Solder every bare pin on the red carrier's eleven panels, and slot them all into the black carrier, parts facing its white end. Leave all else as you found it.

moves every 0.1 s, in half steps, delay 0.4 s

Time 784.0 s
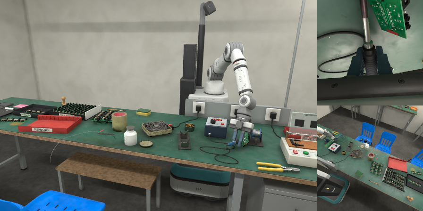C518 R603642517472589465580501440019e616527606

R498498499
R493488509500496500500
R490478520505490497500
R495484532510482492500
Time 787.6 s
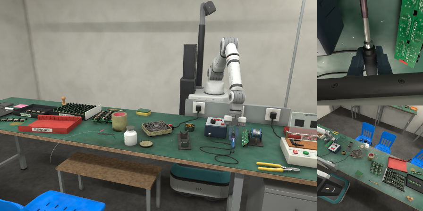C518 R604642533494598480595500470019e610519611

R467412478502498501500
R436434484502494501500
R408466493499490502500
R393488497499488502500
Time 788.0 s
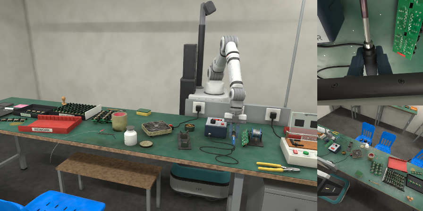C518 R604636531494598479595500470019e610516613

R390494499500488500500
R390498501500488500500
R389500503499488502500
R390508507499488502500
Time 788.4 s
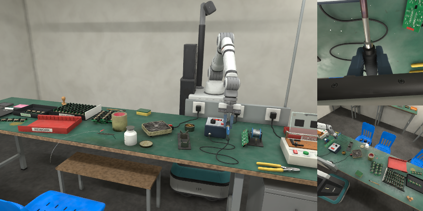C518 R591622528494598480597500474019e603513616

R393516512499488502500
R396526517499488502500
R403536519499488502500
R423546514499492502500
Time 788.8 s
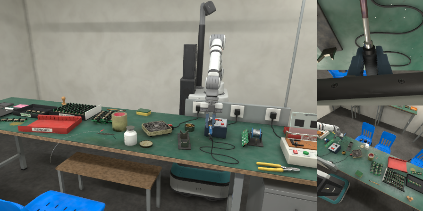C518 R567622528496598480599500483019e591516616

R450554509499494502500
R476554504
R493548502
R498536499
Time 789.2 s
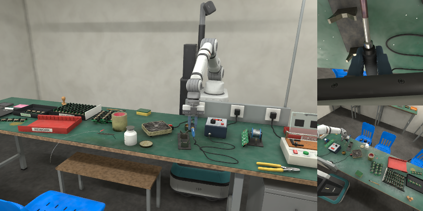C518 R545627531498598479600501493019e578522616

R500524500
R500512500
hold
hold
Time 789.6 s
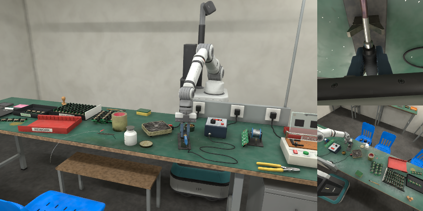C518 R539638532498598479600501495019e574530614

hold
hold
hold
hold
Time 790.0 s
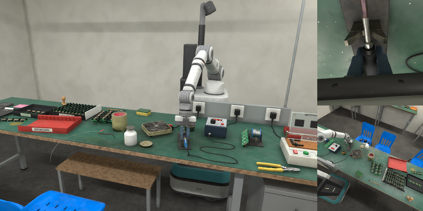C518 R538642532498598479600501495019e573532613

hold
hold
hold
hold
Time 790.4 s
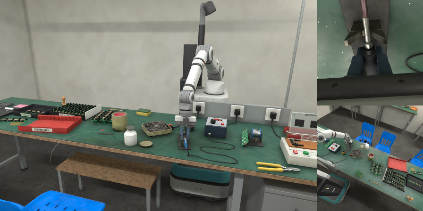C518 R538642532498598479600501495019e573532613

hold
R500500500500500500515
hold
hold
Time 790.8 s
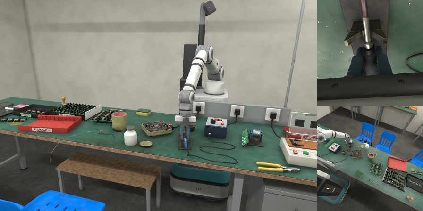C518 R538642532498598479600501495019e573532613

hold
R501484504
R501456511
R514432516
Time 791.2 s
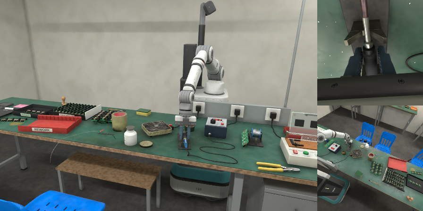C518 R538642532498598479600501495031e573532613

R538424519503502503500
R565432520506504508490
R584448517505506512500
R595462518507506512500
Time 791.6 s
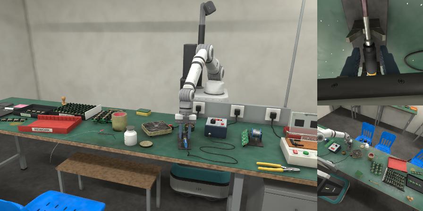C518 R539638533498598479600502495034e574529614

R597470516507506512500
R599476517508508515500
R601480518508510515500
R600488519510510515500
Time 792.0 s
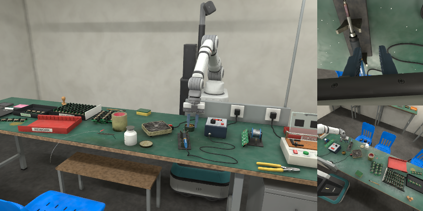C518 R551624537492598481599507493025e583515620

R600496521510510515500
R602500522510510515500
R602502520510510515500
R602504522512512516500
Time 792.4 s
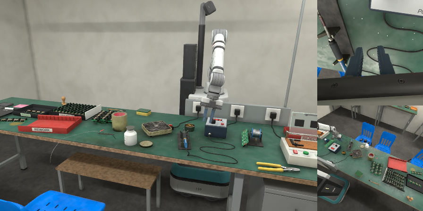C518 R572618541480597488598518488024e598507622

R602504522512512516500
R602502522510512515500
R600500521510512515500
R600504521512510516500
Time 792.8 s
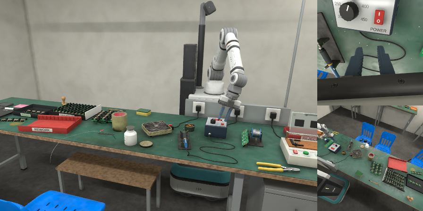C518 R593618546468595496593531483024e612506622

R602506520512510516500
R588524518511510520500
R565554512511508526500
R540572505511504528500
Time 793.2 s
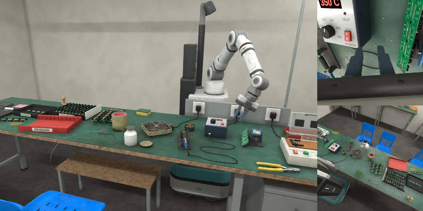C518 R614618551457590507587544477024e626509620

R521568500510502525500
R508546500506500516500
hold
R500504500
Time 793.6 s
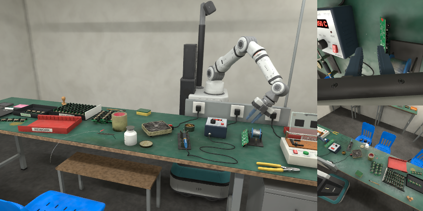C518 R633624554444581517577559476024e641521614

hold
hold
hold
hold
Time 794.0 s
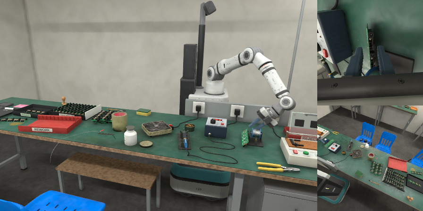C518 R636634554434572521569569479024e647534609

hold
hold
hold
hold
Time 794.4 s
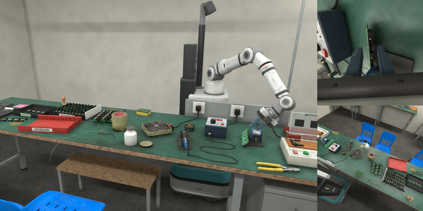C518 R636634554434572521569569479024e647533609

hold
hold
hold
hold
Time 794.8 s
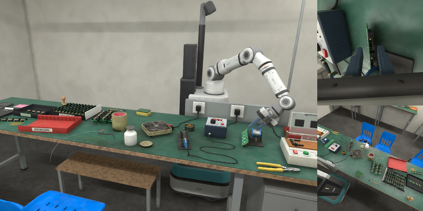C518 R636634554434572521569569479024e647533609

hold
hold
hold
hold
